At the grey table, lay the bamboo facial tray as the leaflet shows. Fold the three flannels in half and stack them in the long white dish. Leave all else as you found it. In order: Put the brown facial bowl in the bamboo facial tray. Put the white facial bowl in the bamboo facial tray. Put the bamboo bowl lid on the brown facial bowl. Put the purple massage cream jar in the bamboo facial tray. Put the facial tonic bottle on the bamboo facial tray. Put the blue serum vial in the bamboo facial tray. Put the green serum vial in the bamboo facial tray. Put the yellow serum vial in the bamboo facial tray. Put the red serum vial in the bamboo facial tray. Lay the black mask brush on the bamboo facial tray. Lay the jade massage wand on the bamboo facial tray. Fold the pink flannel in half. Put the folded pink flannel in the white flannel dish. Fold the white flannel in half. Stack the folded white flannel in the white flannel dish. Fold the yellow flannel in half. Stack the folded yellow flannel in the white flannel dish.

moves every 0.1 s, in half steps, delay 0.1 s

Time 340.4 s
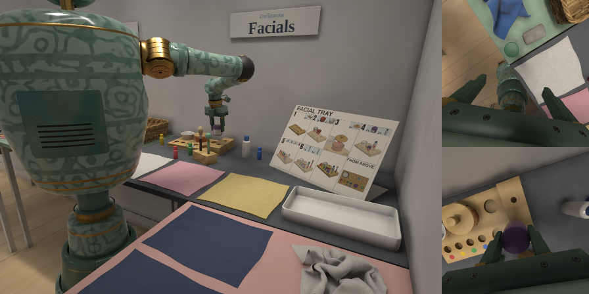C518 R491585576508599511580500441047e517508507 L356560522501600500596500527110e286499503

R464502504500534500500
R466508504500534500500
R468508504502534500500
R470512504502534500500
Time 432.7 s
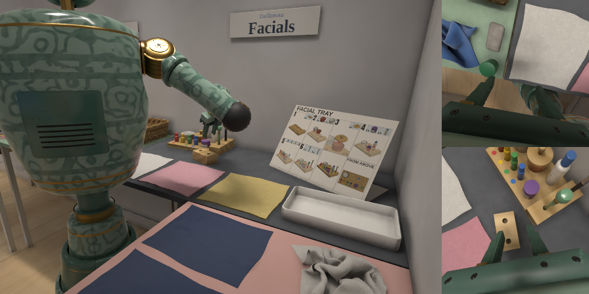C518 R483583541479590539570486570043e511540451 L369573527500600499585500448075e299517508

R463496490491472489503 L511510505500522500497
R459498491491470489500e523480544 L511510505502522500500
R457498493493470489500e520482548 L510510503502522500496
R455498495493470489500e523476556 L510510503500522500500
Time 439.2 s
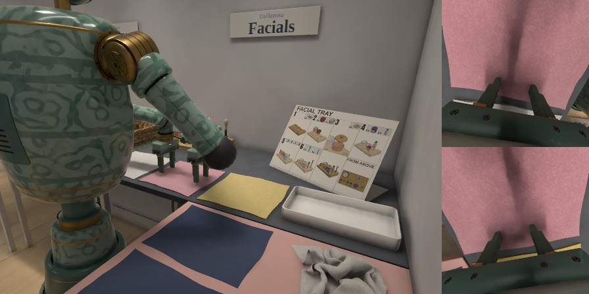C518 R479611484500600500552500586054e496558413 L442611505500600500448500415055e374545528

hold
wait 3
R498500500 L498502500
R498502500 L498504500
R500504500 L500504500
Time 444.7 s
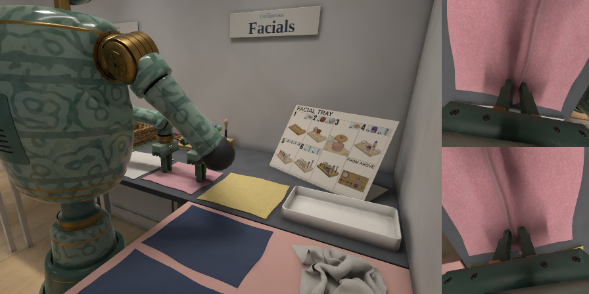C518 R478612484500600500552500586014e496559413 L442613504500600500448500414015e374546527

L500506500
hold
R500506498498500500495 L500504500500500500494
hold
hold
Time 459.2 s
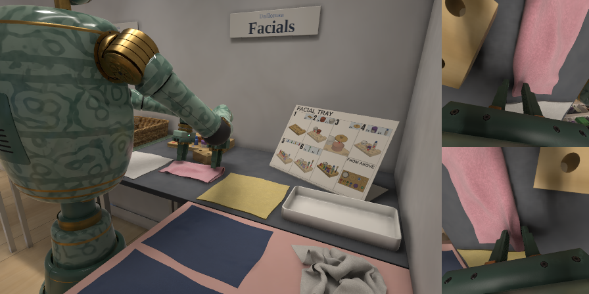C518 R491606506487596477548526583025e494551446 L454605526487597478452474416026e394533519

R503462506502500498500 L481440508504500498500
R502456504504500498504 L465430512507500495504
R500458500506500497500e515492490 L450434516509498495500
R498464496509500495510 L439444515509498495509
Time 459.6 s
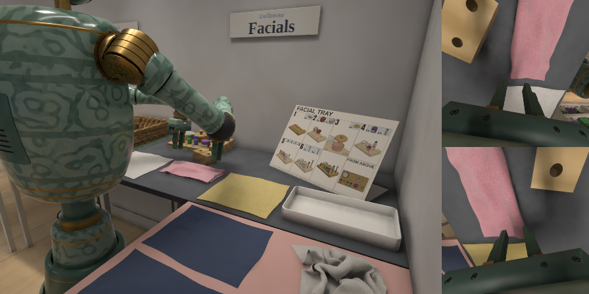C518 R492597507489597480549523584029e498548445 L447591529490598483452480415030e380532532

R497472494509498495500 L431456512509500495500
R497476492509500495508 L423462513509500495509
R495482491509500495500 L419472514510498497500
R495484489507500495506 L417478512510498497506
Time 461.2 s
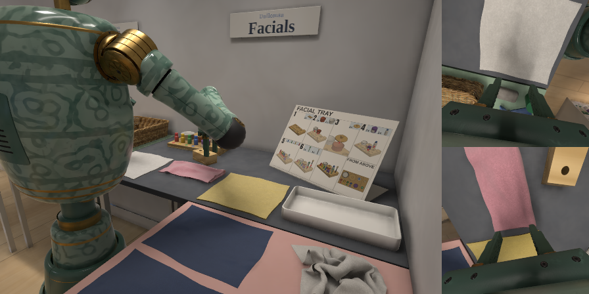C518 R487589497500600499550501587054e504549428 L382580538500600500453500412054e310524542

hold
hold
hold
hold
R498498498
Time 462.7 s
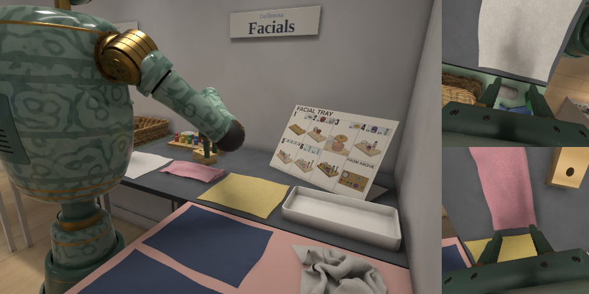C518 R488590496500600500543500590054e503550427 L380581539500600500453500412054e307523541

R504508498502468500500
R504508498502464500500
R504508498502464500500
R502508498502466502500
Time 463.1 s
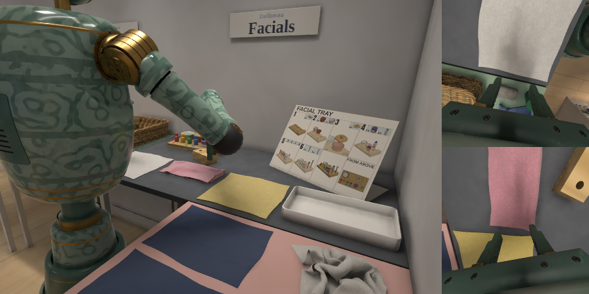C518 R489592496500600501516499599054e501553425 L380581539500600500453500412054e307523541

R502508498502466502500e487514491
R502508498502466500500
R502508498502466500500
R504508498502466500500
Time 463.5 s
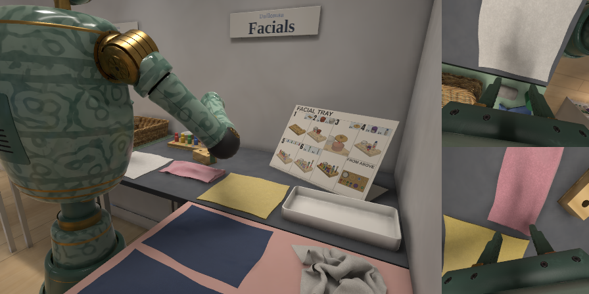C518 R489594495498600503489497599054e499555423 L380581539500600500453500412054e307523541

R504508498502464500500
R502510498502464502500
R500510498502466502500
R500510500504466500500e489512495
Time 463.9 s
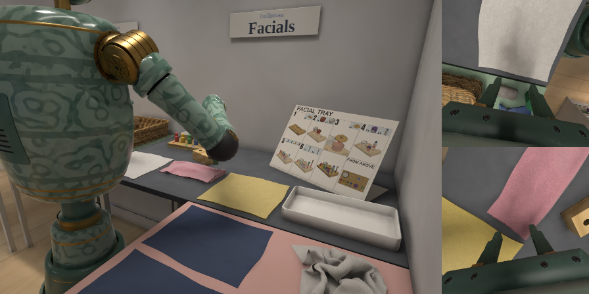C518 R490596495497600504466496594054e498556422 L380581539500600500453500412054e307523541

R502510500504466500500e487512495
R502510498502466500500e491508495
R502510498502466502500
R500514498502466502500
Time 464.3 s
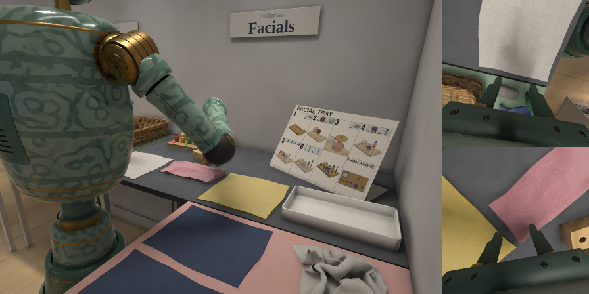C518 R490599495495600505440493579054e496558421 L380581539500600500453500412054e307523541

R500514498502466500500
R500514498502466500500
R502516498502466500500
R502518500502472500500
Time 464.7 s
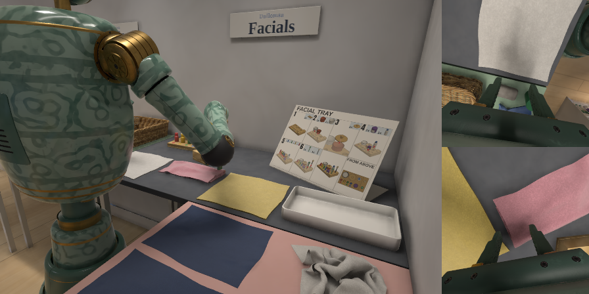C518 R490603495494600505421492560054e495559420 L380581539500600500453500412054e307523541

R500516500502480500500
R500516498500490500500e488510499
R500514498
R500508500500500500500
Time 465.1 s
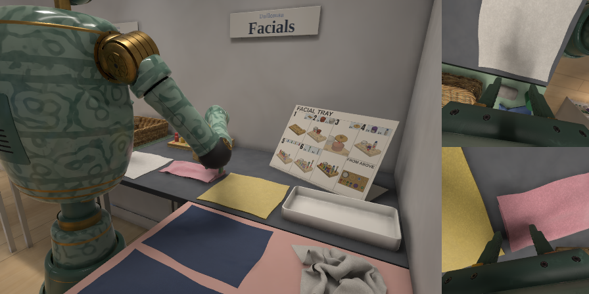C518 R490606495493600505415492553054e493561420 L380581539500600500453500412054e307523541

hold
hold
hold
R500502500
R500504500
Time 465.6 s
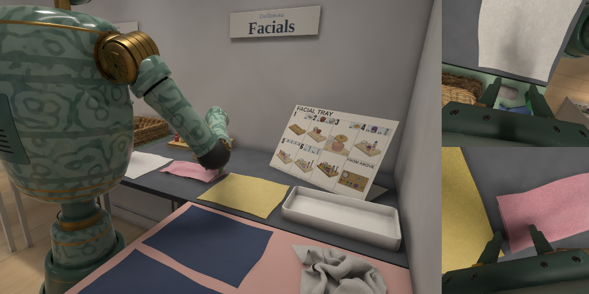C518 R490607495493600505415492553054e493561420 L380581539500600500453500412054e307523541

R498508498
R498512498
R500514498
R500514498500500502500
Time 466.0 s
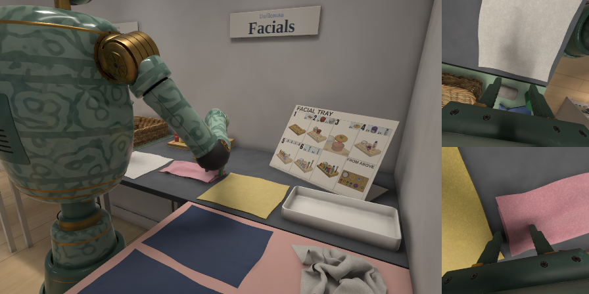C518 R490610495493600505415492553054e492562419 L380581539500600500453500412054e307523541

R498510500
R498506500
hold
hold
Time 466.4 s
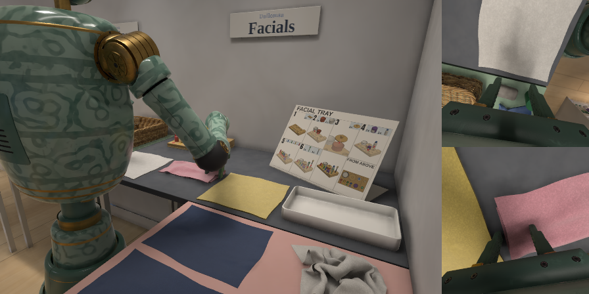C518 R490611495493600505416491553053e491562419 L380581539500600500453500412054e307523541

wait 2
R500502500
R500504500
hold
R500502500
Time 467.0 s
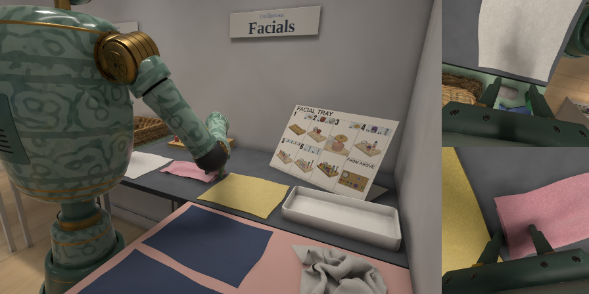C518 R490612495493600505415491553053e491562419 L380581539500600500453500412054e307523541

R500504500
hold
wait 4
R500504500
R498504500500500500497
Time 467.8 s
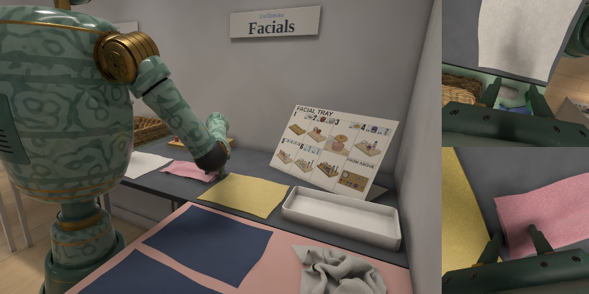C518 R490612495492600505416491553053e491562419 L380581538500600500453500412054e307523541

R498502500
R498502500500500500496
R496502500
R498504500500500500497
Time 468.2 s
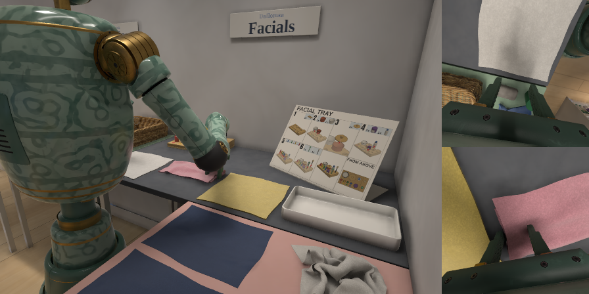C518 R490612495491599505416490553046e491563419 L380581539500600500453500412054e307523541

R496504500
R498502500500500500496
R496502502
R498504500500500500497
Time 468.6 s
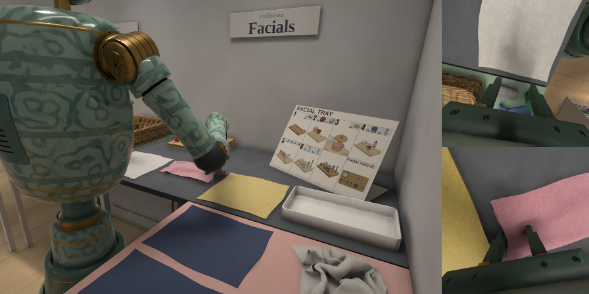C518 R489612495491599506416489553040e491563420 L380581539500600500453500412054e307523541

R496504500
R498502500500500500496
R496502502500498502500
R498504500502500502497
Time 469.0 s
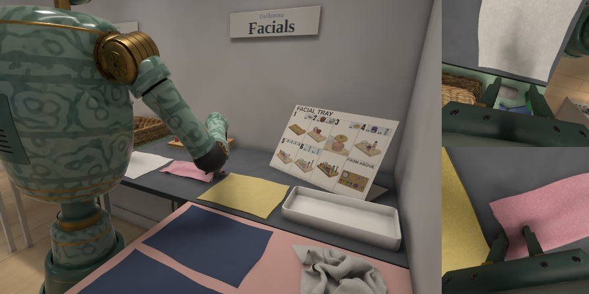C518 R488612496490599506416488553033e491563420 L380581539500600500453500412054e307523541

R496504502502500502500
R496502500500500502497
R496502500
R496504502500500502496
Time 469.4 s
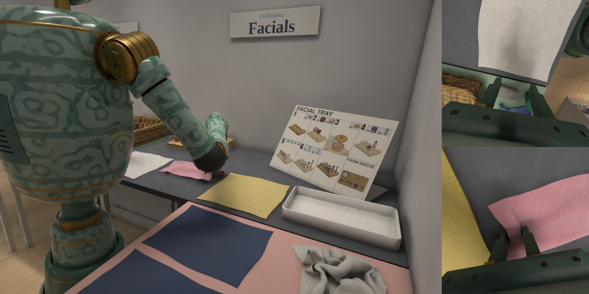C518 R488612496488599508416486552027e490563419 L380581538500600500453500412054e307523541

R496502502502500502500
R496502500502500502496
R496502502502500504500
R496502502502500504496
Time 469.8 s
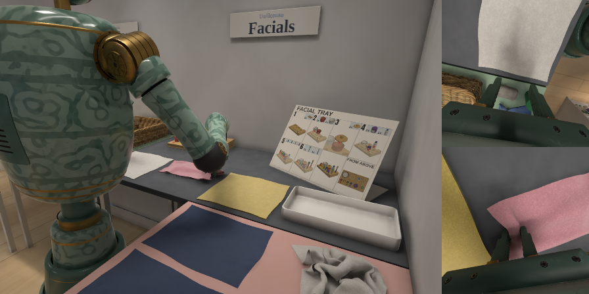C518 R487612497487599509416484552021e490563419 L380581539500600500453500412054e307523541

R494504503502500504500
R494504503503500506495
R494502503503500506500
R496502500502500504494
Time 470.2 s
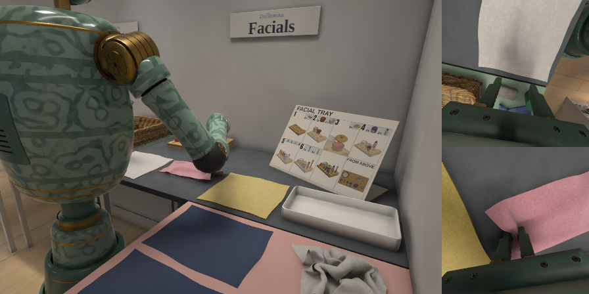C518 R486612497483598511417480552015e490563419 L380581538500600500453500412054e307523541

R496502500
hold
hold
R498504500500498500495
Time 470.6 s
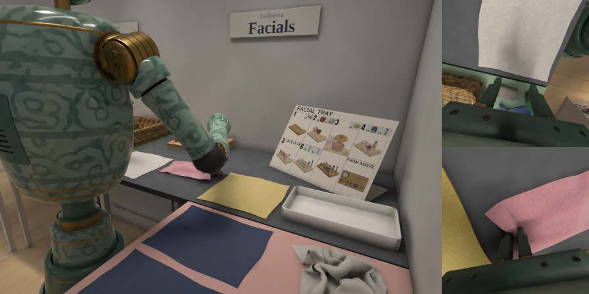C518 R486612497482598512417479552010e490563418 L380581539500600500453500412054e307523541

R498504500500498500495
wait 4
R500502498
hold
hold
R500498498
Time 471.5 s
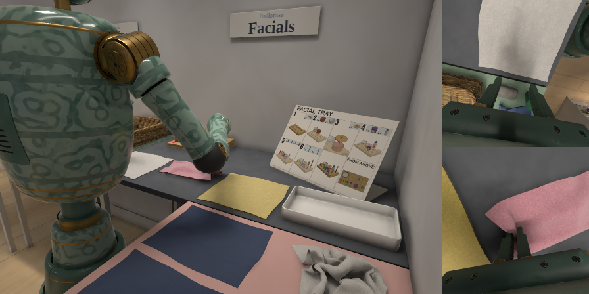C518 R486612497482598512417478551008e490563418 L380581539500600500453500412054e307523541

R500496498
R500490498498502498500
R500482498498502496500
R498474500495502493500
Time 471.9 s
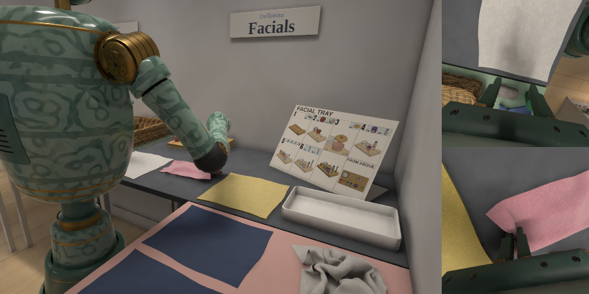C518 R486610497483598511417479552007e491563418 L380581539500600500453500412054e307523541

R496466502493502493500
R496464502495502493500
R494466503495502493500
R494466501493502493500
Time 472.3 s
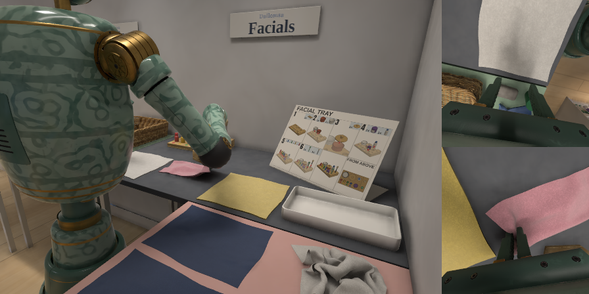C518 R485602498489599507417487554007e494560422 L380581539500600500453500412054e307523541

R492466503495502493500
R492472503495502495500
R494478503e504494516
R496486502498500498500
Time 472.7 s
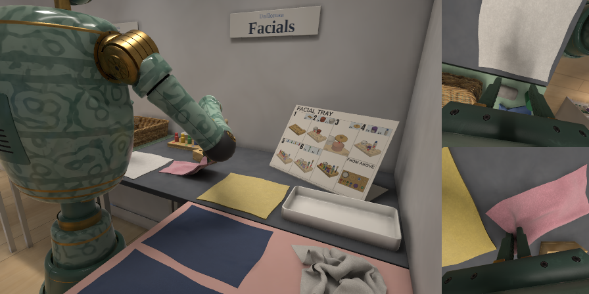C518 R484596498493600504417492556007e497557425 L380581539500600500453500412054e307523541

R496492500
hold
R500498500
hold
hold
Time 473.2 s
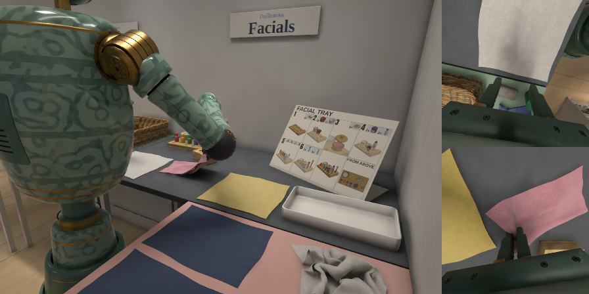C518 R483595499494600504417493556007e497557426 L380581539500600500453500412054e307523541

R498492498
R496484498498502498500
R492472501498504496500
R488458503498504496500
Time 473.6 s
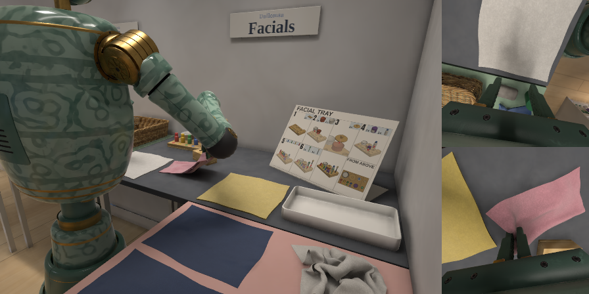C518 R482592499494600503418494557007e498556427 L380581539500600500453500412054e307523541

R484442504498506496500
R482430504498508496500
R482426502496512497500
R484426500496516498500
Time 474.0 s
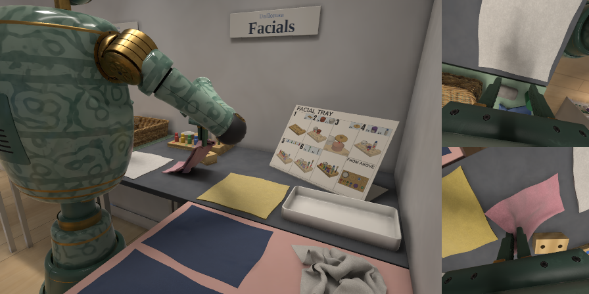C518 R478577500498600502421498562007e507543434 L380581539500600500453500412054e307523541

R486424498496522498500
R489426495498526498500e527432527
R495428493498532498500
R501434490498536500500
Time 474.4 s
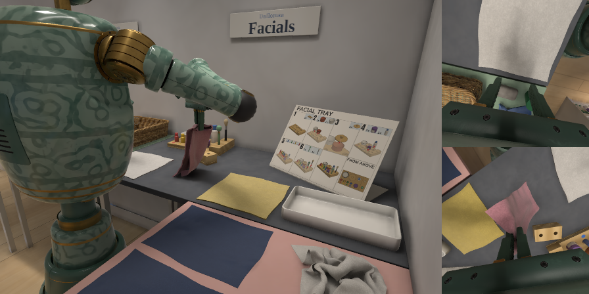C518 R476563499500600501432499573007e512532439 L380581539500600500453500412054e307523541

R507444487498536500500
R510454483498536500500
R516462480500538500500
R521468477500538502500
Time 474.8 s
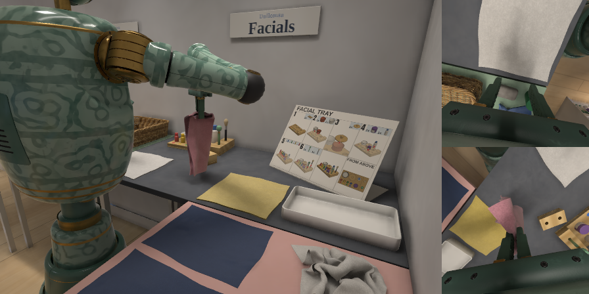C518 R478551496501600500455500589007e517518439 L380581539500600500453500412054e307523541

R525474475500536502500
R527478475498536500500
R531482472498536498500
R533486472500534498500
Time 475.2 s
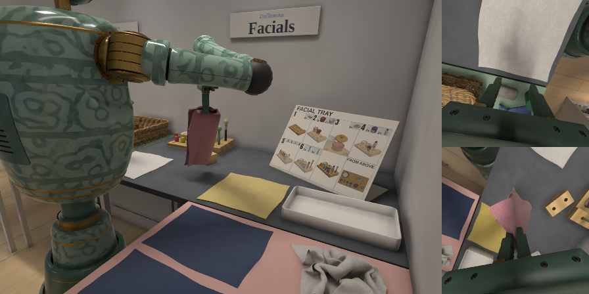C518 R485545490500600500485500599007e521510429 L380581539500600500453500412054e307523541

R535490470500536500500e507492457
R536490467500536500500
R538492467498536498500
R538494467498536498500
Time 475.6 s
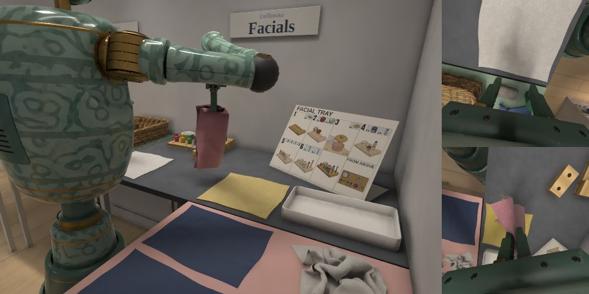C518 R493543483501600499512501599007e523507419 L380581539500600500453500412054e307523541

R538496467500536498500
R540496467500534496500
R542496467498534496500
R542498467498536498500
